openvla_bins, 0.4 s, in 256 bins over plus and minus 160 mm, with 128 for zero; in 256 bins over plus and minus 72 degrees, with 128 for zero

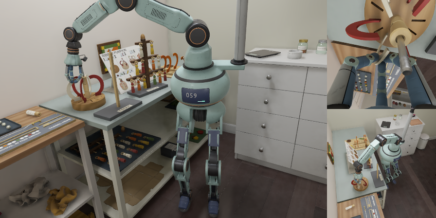R -505 -159 1352, -12 93 33, 55 34 -76, 9, tips 0 -15 146, 9 7 145, -9 6 145. Base. Camera 1283, -7 -91 -40

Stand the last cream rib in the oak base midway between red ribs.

128 119 125 128 128 128 26 128 127 129 129 128 129 126 128 129 128 128 128
